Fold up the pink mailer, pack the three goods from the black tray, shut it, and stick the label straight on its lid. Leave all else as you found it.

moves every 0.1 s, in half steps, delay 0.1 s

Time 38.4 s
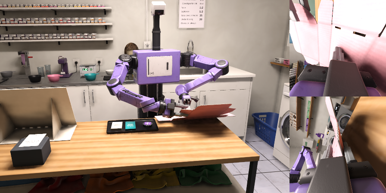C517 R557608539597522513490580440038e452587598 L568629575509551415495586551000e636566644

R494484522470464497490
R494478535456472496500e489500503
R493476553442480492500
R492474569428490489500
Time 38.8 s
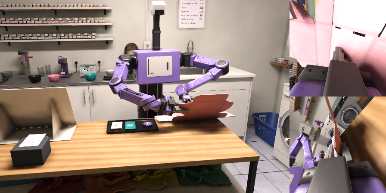C517 R556605544593525527504566425028e456584596 L568629575508551415495586551000e636566644

R491476580425498487500
R492484586426502485500
R493490588429502487500e411526551
R494500591431498495500
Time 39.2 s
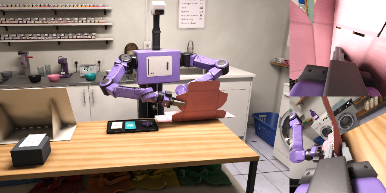C517 R554601557595528516508528404028e441588601 L568629575508552415495586551000e636566644

R494510591434498503500
R495524589439498506500
R494536587444498505500
R494544582449498501500e455508539
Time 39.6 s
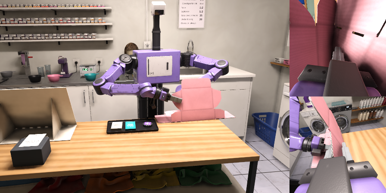C517 R552603572594533505508491401028e428588608 L568630575508552415495586552000e636566644

R495546573454498499500e464514539
R498534552467498497500e476514530
R500516523487498499500
R505490480513498501500
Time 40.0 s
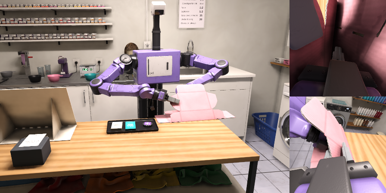C517 R551609583595532497509466406028e421590614 L568630575508552415495586552000e636566644

R506468441537500503500
R510456411556500500500
R510456398566500497509e559502458
R510466395570498494500
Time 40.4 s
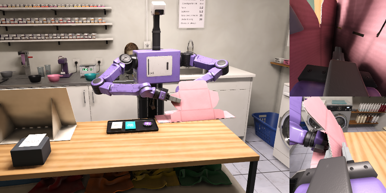C517 R552604575594533504509485401028e424588611 L568630575508552415495586552000e636566644

R509478397572498495523
R510492402572498502500
R509502408570498510500
R509510420562498517500
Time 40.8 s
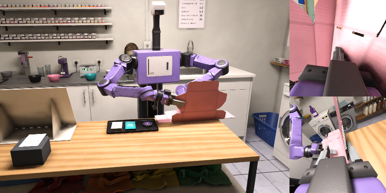C517 R554601558595527518510526404056e436589604 L568630575508552415495586552000e636566644

R507518428550500517514
R509530436539512508500e557496482
R504536440532522497500e533516498
R478524450522522494500e499520509
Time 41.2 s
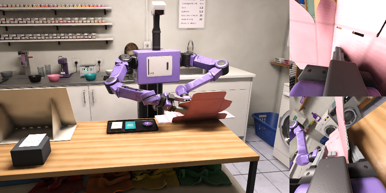C517 R555603547593528524506553415070e449584597 L568630575508552415495586552000e636566644

R447504460 L500512496
R423488470
R414484474501504503500
R412506480512510516500
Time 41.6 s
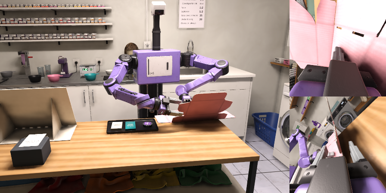C517 R547604541595524519501559419070e447586598 L568630574508552415495586552000e636566644

R416536486523520532500
R436560495536532546500e436470514
R457572498543542554460
R474574501543550557460
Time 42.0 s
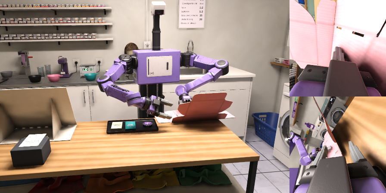C517 R534609539591539511480567429070e437582600 L568630574509552415495586551000e636566644

R481576501542558556460
R494574503539564552468
R509570508533568547500e501448487
R541558517527562538500e527454476
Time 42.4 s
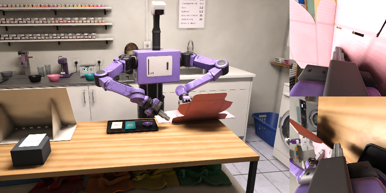C517 R532621540576565496439568459000e431574600 L568630574509552415495586551000e636566644

R566544522518550529500e549466471
R560528516511532518500e547472474
Re530484485
R512506500
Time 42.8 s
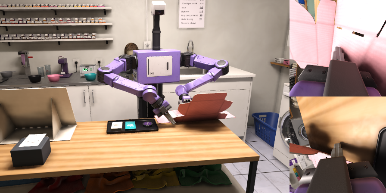C517 R541628543562577485421560484000e437567596 L568630574508552415495586551000e636566644

hold
hold
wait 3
R500504496
hold
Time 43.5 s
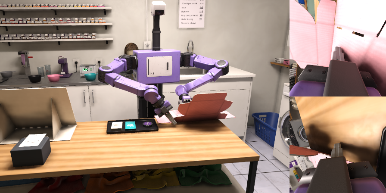C517 R541628544561578484421559485000e439566596 L568630574509552415495586551000e636566644

R502504497
hold
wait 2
R500494523500494500500
R502484552500490500500
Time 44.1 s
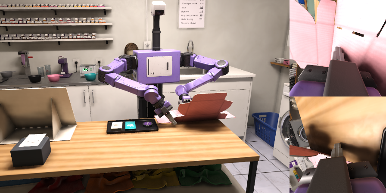C517 R541629543561578484421559485000e439566595 L568630574509552415495586551000e636566644

R505474576500490500500e468484512
R514472589502492501500
R536470583
R559470571
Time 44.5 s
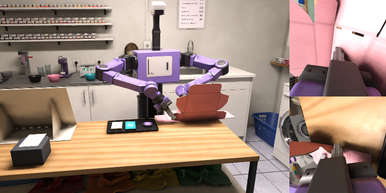C517 R542624555562578487422559481000e435564597 L568630574509552415495586551000e636566644

R579480547e549488479
R591492522
R592512493
R584524470
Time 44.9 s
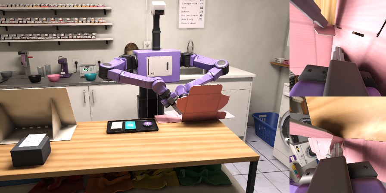C517 R554621563561578487421559481000e440561594 L568630574509552415495586551000e636566644

R557524468
R527514481
R485494505
R454480524e445488512
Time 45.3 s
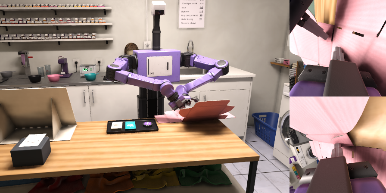C517 R563624559561578488421559481000e452563592 L568630574508552415495586551000e636566644

R431478527e425488519
R426486520e425492522 L502510497
R431494504e437496522 L502492497
R439498493499496502500e447496520 L500474504508500502500
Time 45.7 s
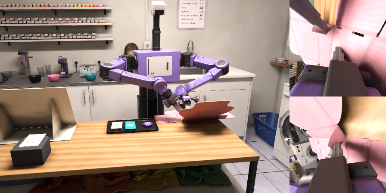C517 R553620564562578487422559481000e442561594 L568630574509552415495586551000e636566644

R446480494489478507500e461492517 L492470546530498503500
R453456501473456515500e470482513 L480478599554496506500
R470438513460430521500e485478505 L471490643573494505500
R486440520454414524528e505478496 L469496662582494506500
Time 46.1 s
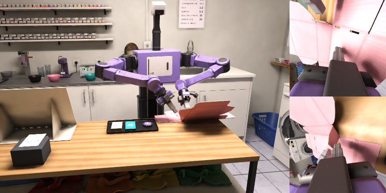C517 R544617563560579489423553465000e434560597 L567626583508567426492575566000e638562645

R509450521451404525500e526480487 L470500665584492507500e499468495
R524464518452400523500e543486481 L471508659579492506500e489468491
R540478518454398520500e560494476 L478538619559494506500e491502488
R555490517457398519500e576502472 L487570571532498504500
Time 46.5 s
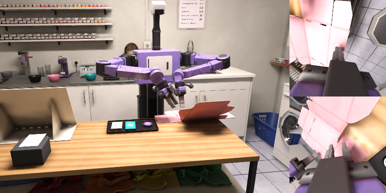C517 R545608566552585497450528418028e436556596 L561626609507592462487539591000e638556645

R571512517461398517500e593512470 L495596525509500505500
R583532515464406514500e604522475 L501604494494502506500e502550501
R584558511474428508500e598534482 L504604477489502507500e499566509
R575572506484456504500e586540491 L506596469487502506500e502562513
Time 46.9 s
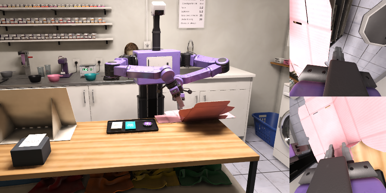C517 R557611569544590505502505400028e450558592 L560641613505595468485532594000e637562644

R564586502e571546497 L504570477488502505500e502550513
R554586499e561546503 Le500526507
R538564499
R520536498
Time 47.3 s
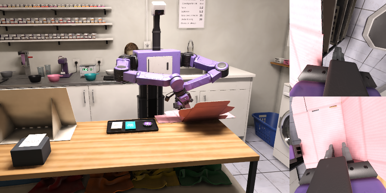C517 R567624569541591507516500401028e464565591 L561652610502593463486537592000e637570645

hold
hold
hold
hold
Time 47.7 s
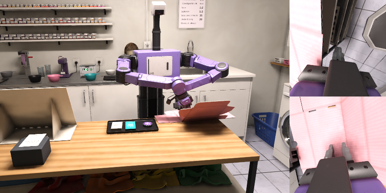C517 R569627569542591506515500401028e467567591 L561652610502593462486537592000e637570645

L500500500
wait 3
R499498502
R498498503
hold
R499498502
hold
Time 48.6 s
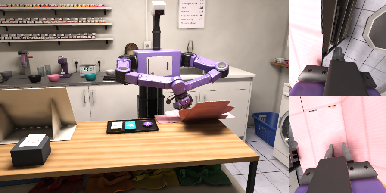C517 R569626569542591506515500401028e466567591 L561652610502593462486537592000e637570645

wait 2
R501514498 L502500485494500503500
R501526498 L502494473487502506500
R501534498 L503472479485502505500
R503530499 L501448494488500505500
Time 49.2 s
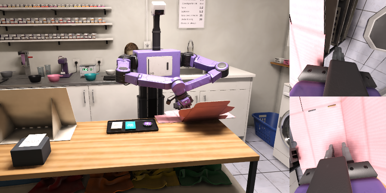C517 R569628569542591506515500401028e466567591 L561652608501592460485540591000e637570646

R500520500 L498428508e516470512
L498422512495500501500e514470512
L500422504496500500500
L501420494494500499500
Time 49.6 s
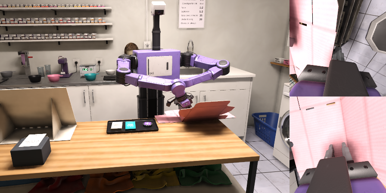C517 R569630569542590506515499401028e467568591 L561642608499589455485544588000e640566648

L503420479493500500500
R499518502 L505422466490500501500
L507428451484500500500e507472508
L509436440477500500500
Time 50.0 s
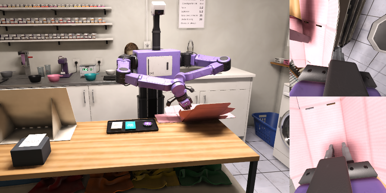C517 R569629569543590506515500401027e467568591 L561629606499587452485548587000e642560649

L511452428470500499500
L512470419467500502500
L515492414471500502500
L513510417e496516495
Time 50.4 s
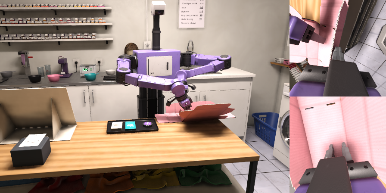C517 R569629569543590506515500401027e467568591 L563621596498580440485559579000e643558650

L510512439489500499500e495514493
L506508469496500500500
L499496513500500500500
L495486545507500500500
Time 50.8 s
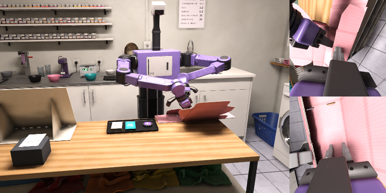C517 R569630569542590506514499401027e467568591 L564622586498575434485565574000e642560650

L492492571517500498500
L489506579526500499500e502488501
L491522573531500499500e499496497
L496532563532496504500
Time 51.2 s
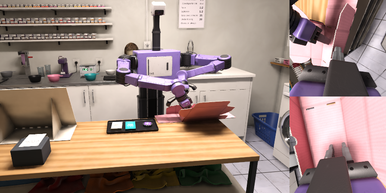C517 R569630569542590506514499401027e467569591 L563620596499579439485561578000e643557651

L526538556548478525500
L557536553563454550500
L583528548572432567500
L593520542569418572500
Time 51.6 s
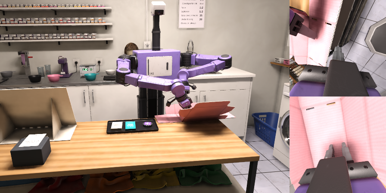C517 R569630569543590506514500401027e467568591 L566625606494591459472538588000e646557656

L592516532561412570500
L591518522557410565500
L590518517553412560500
L591516510555414557500
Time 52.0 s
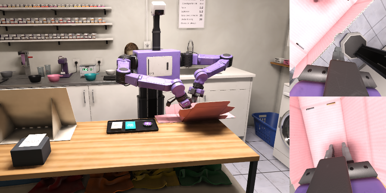C517 R569630569542590506514500401027e467568591 L580628612469594485428487568000e655558678

L591514506556416555500
L592514504558422552500
L598510501552434546500
L599506499541450537500
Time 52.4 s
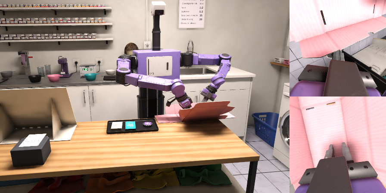C517 R569630569542590506514499401027e467568591 L595631614445583492417447518000e656560692

L574502499526468524500
L542500499
hold
hold
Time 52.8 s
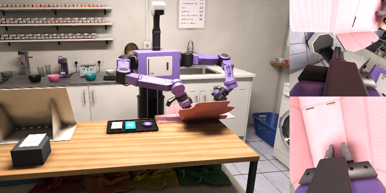C517 R569630569542590506514499401027e467568591 L609631614434574492427433488000e656560696

hold
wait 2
L500502496
L500504496
hold
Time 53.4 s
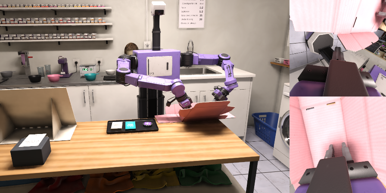C517 R569630569542590506514499401027e467568591 L609631614434574492427433488000e656560696

hold
hold
L505484475
L509468452e499500469
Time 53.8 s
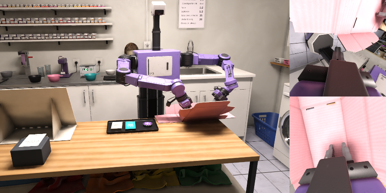C517 R569630569542590506514499401027e467568591 L609631614434574492427433488000e656560695

L512458431e497500452
L510464423
L497470420
L480474422
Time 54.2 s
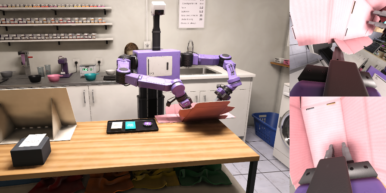C517 R569630569542590506514499401027e467568591 L610625604434574493427433488000e656560689

L457478430
L440482445
L427490467
L421500489
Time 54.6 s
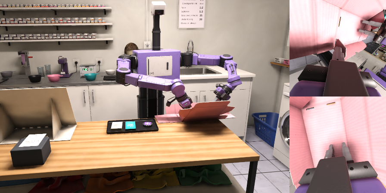C517 R569630569542590506514499401027e467568591 L604622593434574493427433488000e655559677

L423510514
L430518529e500512507
L452516528e504508514
L478508515e502506508
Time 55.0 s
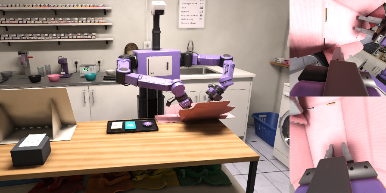C517 R569630569542590506514499401027e467568591 L591623595434575493426433488000e654559675

L516496488e499500497
L547486470
L567486467
L574490476
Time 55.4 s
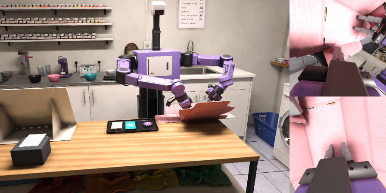C517 R569630569542590506514499401027e467568591 L594622594434574492427433488000e654560675

L567498492
L562498496499500497500
L558480471488496484500
L559460433478490469500
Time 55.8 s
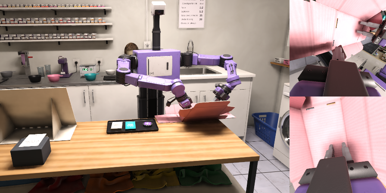C517 R569630569542590506514499401027e467568591 L604621592434575492426434488000e654559676

L560456387469486457500e490478465
L561466357468486456500e480484434
L564486341472488461500e468494408
L564502336477490468500
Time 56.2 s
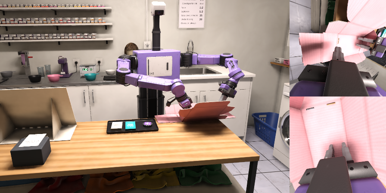C517 R569630569542590506514499401027e467569591 L614615575453585476414450492000e653556672

L553526351482492476500
L537546371486492480500
L507574416491494488500
L481588461
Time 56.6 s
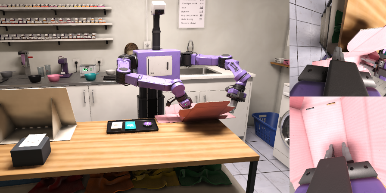C517 R569630569542590506514499401027e467568591 L623618552465587466408461493000e646557655

L474572517e508524514
L479538557e534510549
L488506581498500499500
L485484586
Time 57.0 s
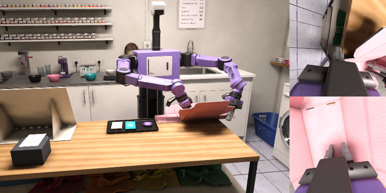C517 R569630569542590506515500401027e467568591 L619628554468587463408463492000e644560653

L469478582
L451470569
L430472550
L415472527
